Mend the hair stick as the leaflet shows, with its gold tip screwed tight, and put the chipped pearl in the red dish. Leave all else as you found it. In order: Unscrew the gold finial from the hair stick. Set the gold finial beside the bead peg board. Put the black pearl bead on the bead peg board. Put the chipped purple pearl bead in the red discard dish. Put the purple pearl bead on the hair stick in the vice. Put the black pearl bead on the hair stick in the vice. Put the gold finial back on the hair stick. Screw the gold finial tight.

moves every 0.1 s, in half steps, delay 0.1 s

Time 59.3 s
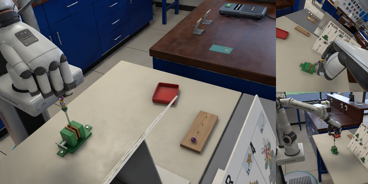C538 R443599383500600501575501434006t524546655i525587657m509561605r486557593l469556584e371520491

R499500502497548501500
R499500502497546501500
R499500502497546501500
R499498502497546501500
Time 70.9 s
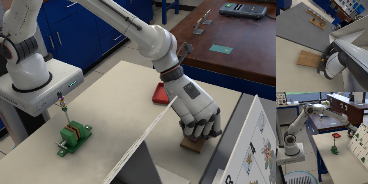C538 R536643380501600500565500424000t525552654i526580656m509564589r485561579l469559572e427541451

R498492499
hold
hold
hold
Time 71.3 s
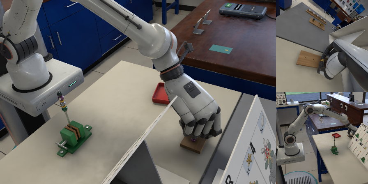C538 R536642380500600500565500424000t525551654i526580656m509564589r485561579l469559572e427541451

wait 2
R499498502
R501498503
R502500501
R498502499
R498504499
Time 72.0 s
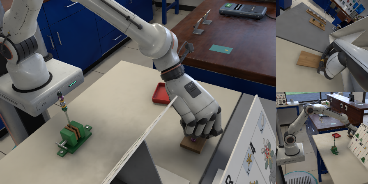C538 R536642380500600500565500424000t525551654i526580656m509564589r485561579l469559572e427541451

R498504499
hold
hold
R497498501
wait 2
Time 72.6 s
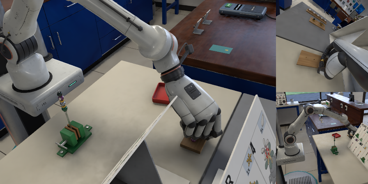C538 R536643380500600500565500424000t525551654i526580656m509564589r485561579l469559572e427541450

hold
R498500499
R498502499
hold
R497500501
hold
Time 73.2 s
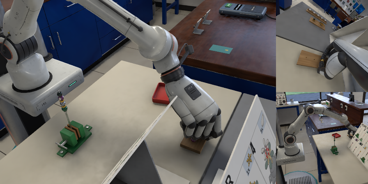C538 R536644380501600500565500424000t525551654i526580656m509564589r485561579l469559572e428541450

Rt500505498
hold
Rt500504498i500496499
Rt500502499i500498499
Rt501500500i500501500
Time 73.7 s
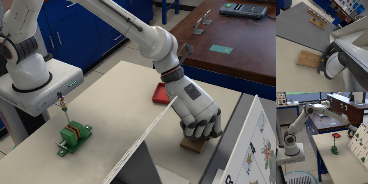C538 R536644380501600500565500424000t524551654i526580656m509564589r485561579l469559572e428541450

Rt500499500
Rt500498500i500502500
Rt500498500i500503501
Rt500495500i499506500m500500501r500500501l500500501
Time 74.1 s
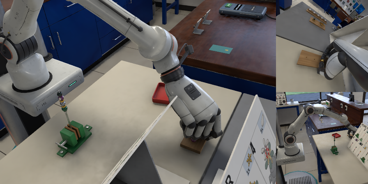C538 R536644380500600500565500424001t524549654i526581656m509564589r485561579l469559572e428541450

Rt500494500i498509501m500499507r500499502l500499502
Rt500496500i498510501m500497510r500497508l501497507
Ri499508502m500498511r500498505l502496507
Rm499500508r500498509l501498507
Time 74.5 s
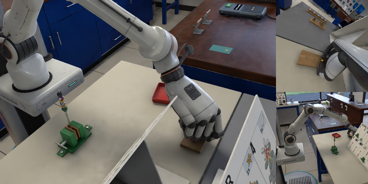C538 R536644380500600500565500424010t524544654i525588655m509562595r486560582l468558575e428541450

Ri499504502m499501506r500499507l501500505
Ri499503502r500499506l500501504
Ri499502502m500500502l501500503
Rr500500502
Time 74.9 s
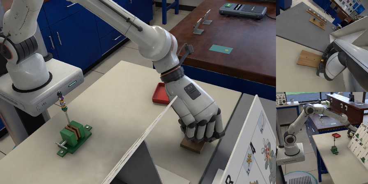C538 R536644380501600500565499424011t524544654i525591656m509562604r486558592l469556583e428541451

Ri499501502m500500501
R498496499
R498492499i499500502
R496484499
R498474499i500499500
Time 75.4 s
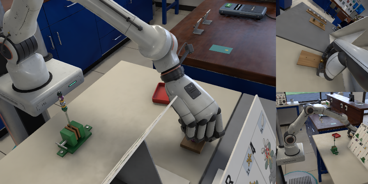C538 R536643380500600500565499424011t524544654i524592658m509561605r486558594l470555585e427541451

R498464499i500498498
R497456501
R496444501i500498499
R494434500
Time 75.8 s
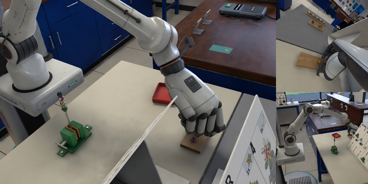C538 R536636380501600500565499424011t524544654i524591657m509561605r486558594l470555585e426539452

R487422500498500499500
R483408501
R472404501
R462404500
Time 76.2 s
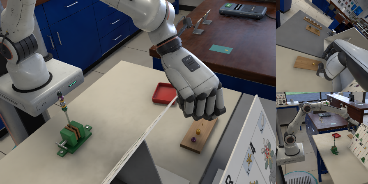C538 R534620380501600499564498424011t524544654i525590657m509561605r486558594l470555585e421535454

R449408500
R439418501
R424430500
R413444503
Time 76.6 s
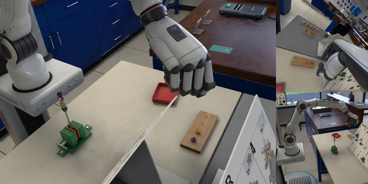C538 R524601380502600498565498424011t524544654i525590657m509561605r486558594l470555585e410529459

R405460502
R398474502500500500500
R396488502
R394496503
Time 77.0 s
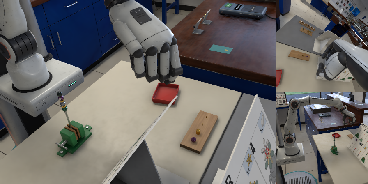C538 R504592381502600498565497424011t524544654i525590657m509561605r486558594l470555585e395522466

R394500503
R394500503
R396500504
R396500502
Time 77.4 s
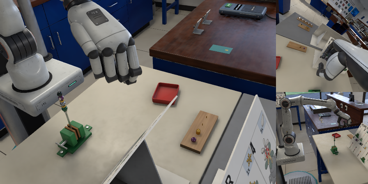C538 R482591382503600498565496424011t524544654i525590657m509561605r486558594l470555585e380519476

R396502502499502502500
R398504502
R406508503
R418510500
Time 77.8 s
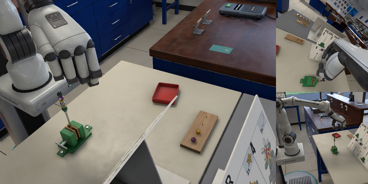C538 R460591382503600497564495423011t524544654i525590657m509561605r486558594l470555585e370520488

R432514501
R445516501501500503500
R466520501
R484522499
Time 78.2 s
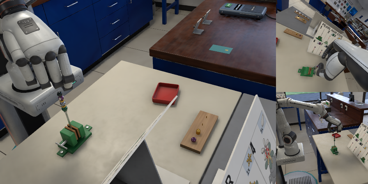C538 R445594383503600497564496424011t524544654i525590657m509561605r486558594l470555585e367521496

R494524500
R498524499
R498520499498500499500
R500516500
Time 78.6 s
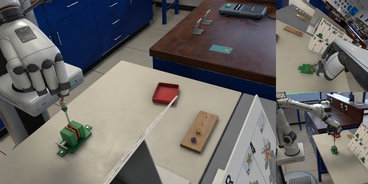C538 R443599383503600497564496423011t524544654i525590657m509561605r486558594l470555585e367521497

R500508500
hold
hold
hold
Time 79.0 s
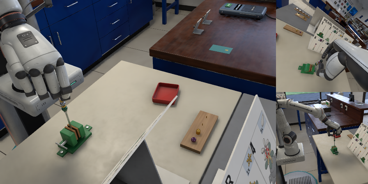C538 R443601383503600496564495424011t524544654i525590657m509561605r486558594l470555585e367521497

hold
hold
R500500500
R501500498
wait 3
Rt500503501i501495500
Rt500504501i501494500
Ri501494499
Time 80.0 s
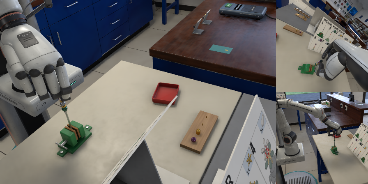C538 R443601383503600497564495424010t524544654i525589657m509561605r486558594l470555585e367521496

Rt500503500i501494500
Rt500503500i500494500
Rt500503500i500495500
Rt500504500i500494500
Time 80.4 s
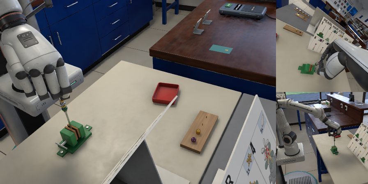C538 R443601383503600497564495424001t524549655i526581657m509562605r486558594l470555585e367521496

Rt500504499i500499499
Rt500500499i500498499
Rt500502498i501496497m500500499r500500499l500500499
Rt500503498i501494497m500500496r500500496l500501497
Rm500500495l501500496
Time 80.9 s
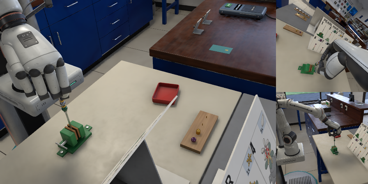C538 R443601383503600496564495424000t524551654i526580657m509562605r486558594l470555585e367521496

Rm500500495r500500496l501501496
Rt501504499m500500495r500500496l501501496
Rt501504498i501494497m500500496r500500496
Rt501505498m500500496r500501496l500501497
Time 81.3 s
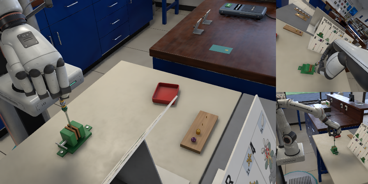C538 R443601383503600497564495424000t524551654i526579657m509562599r486557589l470557579e367521496

Ri501493497m500500496r500501496l500501497
hold
R499494502m500501496r500501496l500501497
R499490502
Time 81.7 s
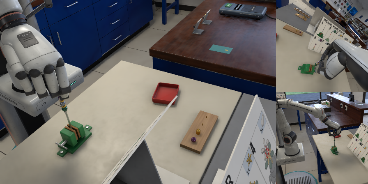C538 R443601383503600497564496424000t525551654i526579657m509562593r486558584l469558576e367521496

R499482502
R499476502m500501498r499502498l500501498
R499472502
R499472502
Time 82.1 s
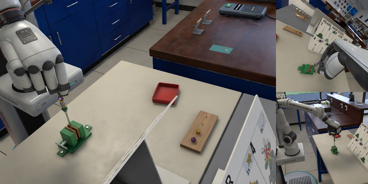C538 R443598383503600497564496423000t524551655i526579657m509563590r486559581l469559573e367522497

R508476501
R519476500
R537480502
R554484503
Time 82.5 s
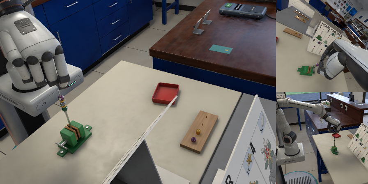C538 R445593383503600497564495423000t525551655i526578657m509564589r486560580l469560572e367521496

R570490504
R583492504
R591494505
R597494507
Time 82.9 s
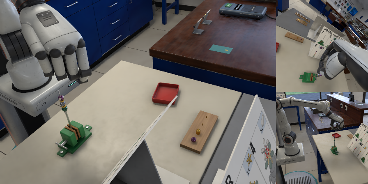C538 R460591384502600497564496423000t525551655i526578657m509564589r486560580l469560572e369520489

R601496506
R603498507
R603500507
R601498508
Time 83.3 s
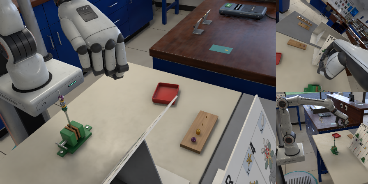C538 R481590384502600497564497423000t525551655i526578657m509564589r486561580l469560572e379519478

R599500505
R601500506
R601506506
R599512507
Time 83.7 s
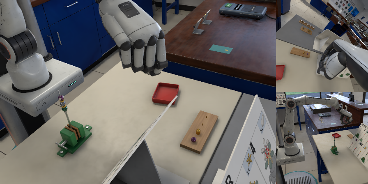C538 R504590386502600497564497423000t525551655i526578657m509564589r486561580l469560572e393521469

R595526506
R589540504
R577558504
R566570505
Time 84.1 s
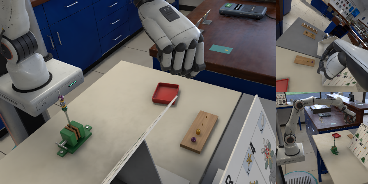C538 R525596387502600497564497423000t525551655i526578657m509564589r486561580l469560572e409527462

R554582503
R542588501
R529594501
R516592501
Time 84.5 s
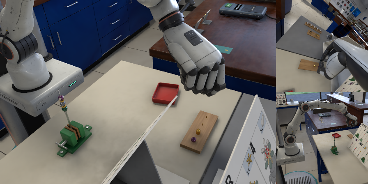C538 R538613387502600497564497423000t525551655i526578657m509564589r486561580l469560572e420534458

R508582501
R503570499
R499556497
R496546499
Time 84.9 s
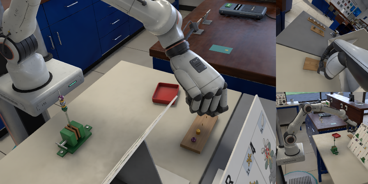C538 R542631388502600497564496424000t525551655i526578657m509564589r486561580l469560572e426538456

R496530499
R498516499
R498508499
R497502501t501507497i501495497r500501499
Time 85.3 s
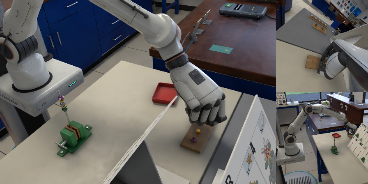C538 R542639387503600497564496423000t525551655i526578657m509564589r486561580l469560572e428540455

hold
hold
hold
hold
hold
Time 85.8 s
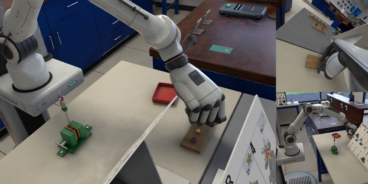C538 R542639387503600497564495423000t525551655i526578657m509564589r486561579l469560572e428540455

R496496499
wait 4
R498500499
R498502499
R498502499
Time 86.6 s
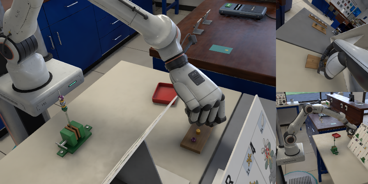C538 R541639387503600497564495423000t525551655i526578657m509564589r486561579l469560572e428540455

R498502499
R498502499
R498504499
R498504499
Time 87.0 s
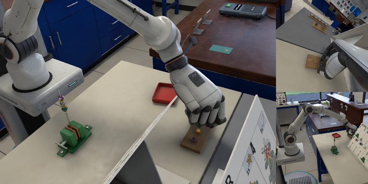C538 R541640387503600497564495423000t525551655i526578657m509564589r486561579l469560572e428540455

R497504501
R497506501
R498506499
R498504499
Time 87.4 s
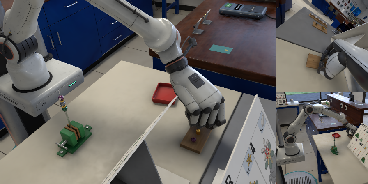C538 R541642387503600497564496423000t525551655i526578657m509564589r486561579l469560572e428540454

hold
hold
Rt500504498i500497498
Rt500501500i500499500
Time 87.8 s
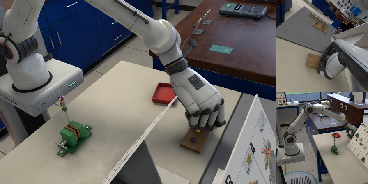C538 R541643387503600497564495423000t525551655i526578657m509564589r486561579l469560572e429540454

Rt500499500i500501500
Rt500498500i500502500
Rt500497500i500502500
Rt500497500i499503500
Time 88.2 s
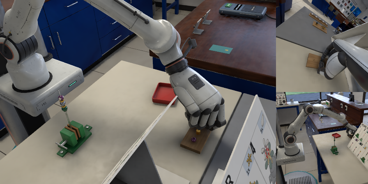C538 R541643387503600497564495423001t525550655i526580657m509564589r486561579l469560572e429540454

Rt500493500i499508500m500499505r500498503l501498503
Rt500495500i499508500m500498510r500498505l500498505
Rt500497500m500498511r500496506l501497508
Rm500500509r500498508l501498507
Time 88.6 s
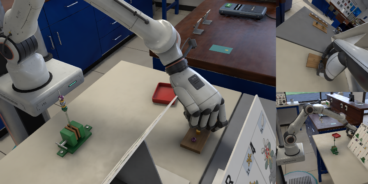C538 R541643387503600497564495423010t524544655i525588657m509562597r486559583l469558576e429540454

Rt500501500m500500503r500499505l501500504
Ri500500499m500500503r500500503l501500502
Rm500500503r500500503l501500502
Rl500500502
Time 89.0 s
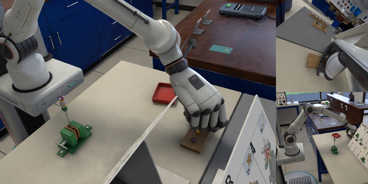C538 R541643387503600497564495423009t524544655i525589657m509561603r486557589l469556581e429540454

Rr500500503l500500502
Rr500500503l500499502
Rr500500502
R498496499
R498490499l501500500
R498482499
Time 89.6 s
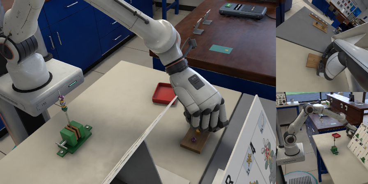C538 R541643387503600497564495423010t524544655i525589656m509561605r486557594l469555585e429540454

R497476501
R497470501
R497460501
R496448499
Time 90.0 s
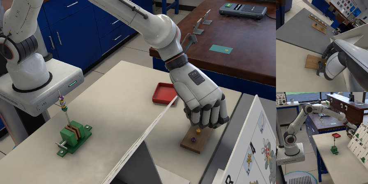C538 R541638387503600496564495423010t524544655i525589656m509561605r486557594l470555585e427539455

R492434499
R488422498
R484410499
R473402499
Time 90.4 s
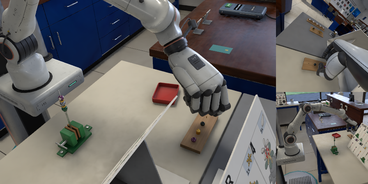C538 R540625387503600496564495423010t524544655i525589656m509561605r486557594l470555585e423536457

R461404498
R449408496
R434418495
R420430495
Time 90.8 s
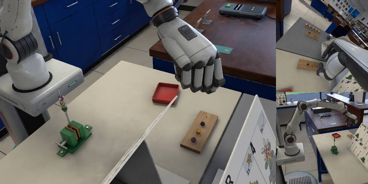C538 R533604387504600496564495423010t524544655i525589656m509561605r486557594l470555585e414530460

R407446495
R401464495
R392480494
R391490493
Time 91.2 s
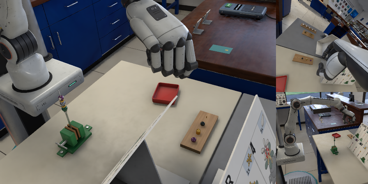C538 R514592386504600496564494424010t524544655i525589656m509561605r486557594l470555585e399523466

R391496493
R391498493
R389500493
R388502495
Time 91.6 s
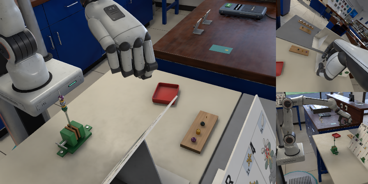C538 R491591385504600496564494424010t524544655i525589656m509561605r486557594l470555585e383520474

R392502494
R391502493
R392504494
R401506495
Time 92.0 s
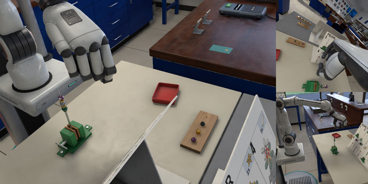C538 R468591384504600496564494424010t524544655i525589656m509561605r486557594l470555585e371520485

R413510495
R426512495
R441516495
R457520496
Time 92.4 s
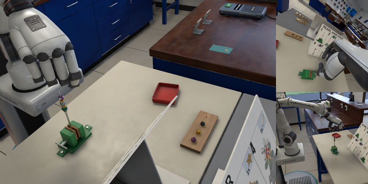C538 R449593383504600496564494424010t524544655i525589656m509561605r486557594l470555585e367521495

R479524499
R492526499
R496524499
R498526499
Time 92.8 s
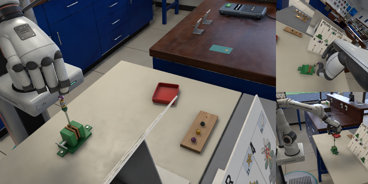C538 R443597383503600496564495424010t524544655i525589656m509561605r486557594l470555585e367522497

R500524500
R500522500
R500518500
R500514500
